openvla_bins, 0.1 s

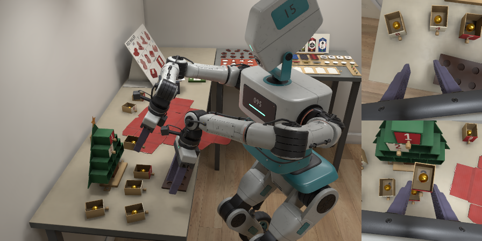R -151 87 1283, -41 73 55, 23 -50 83, 46. L -30 218 1181, -31 85 43, -16 -49 85, 57. Base. Camera 1649, -3 -86 -50

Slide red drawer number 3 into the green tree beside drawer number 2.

122 128 127 128 128 128 87 128 128 128 128 128 128 113 128 128 128
